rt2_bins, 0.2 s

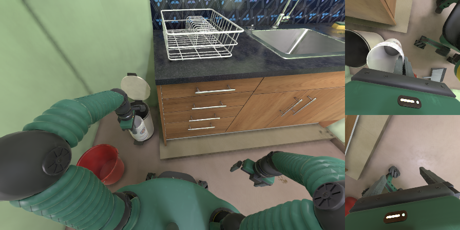R 274 -345 430, 1 0 -100, -45 -89 0, 110. L 403 268 533, 1 0 -100, -98 -20 -1, 5. Base. Head 8 52. Camera 104 7 1104, 61 9 -79, 14 -99 0

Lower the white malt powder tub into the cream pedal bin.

0 128 128 128 129 128 128 0 128 128 128 128 128 128 255 150 141 138 128 128
